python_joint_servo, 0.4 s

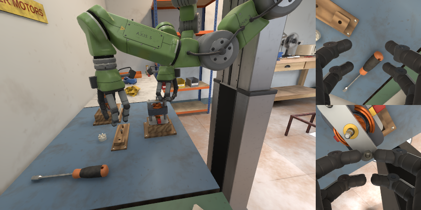R joints -58 -42 56 99 122 146 -58, 215 23 962, 0 0 -100, -53 -85 0, 14, tips 18 -15 130, 18 14 130, -18 11 129, -18 -11 129. L joints -4 -34 70 75 57 -144 4, 411 175 981, 0 0 -100, -54 84 0, 45, tips 18 30 146, 18 -31 147, -18 -30 146, -18 30 147. Torso joints 826. Base. Camera 311 593 1174, -8 -93 -37, -99 11 -6
right.servo_j([-1.020, -0.740, 0.973, 1.721, 2.122, 2.551, -1.012])
right.gripper.move(0.014)
right.move_thumb(0.018, -0.015, 0.130)
right.move_index(0.018, 0.014, 0.130)
right.move_middle(-0.018, 0.011, 0.129)
right.move_ring(-0.018, -0.011, 0.129)
left.servo_j([-0.067, -0.598, 1.222, 1.311, 0.995, -2.507, 0.062])
left.gripper.move(0.045)
left.move_thumb(0.018, 0.030, 0.146)
left.move_index(0.018, -0.031, 0.147)
left.move_middle(-0.018, -0.030, 0.146)
left.move_ring(-0.018, 0.030, 0.147)
torso.move(0.826)
base.move(0.000, 0.000, 0.000)

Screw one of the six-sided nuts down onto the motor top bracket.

right.servo_j([-0.988, -0.912, 1.149, 1.645, 2.226, 2.412, -1.896])
right.gripper.move(0.016)
right.move_thumb(0.018, -0.016, 0.130)
right.move_index(0.018, 0.015, 0.130)
right.move_middle(-0.018, 0.015, 0.130)
right.move_ring(-0.018, -0.015, 0.130)
left.move_thumb(0.018, 0.029, 0.147)
left.move_index(0.018, -0.030, 0.147)
left.move_middle(-0.018, -0.029, 0.147)
left.move_ring(-0.018, 0.030, 0.146)
